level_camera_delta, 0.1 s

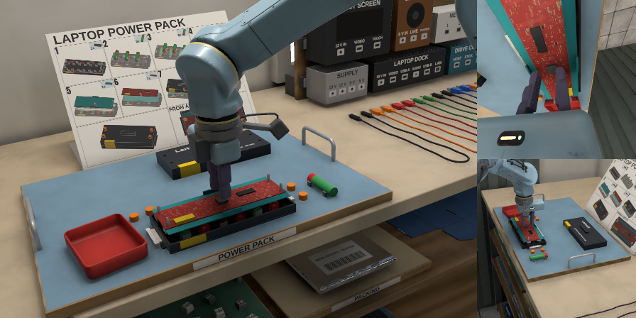R -44 342 641, 0 100 -1, 45 -1 -89, 25. Base. Camera 416, -3 42 91, 100 6 0

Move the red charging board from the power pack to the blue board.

R500507497500500500500 B500500500
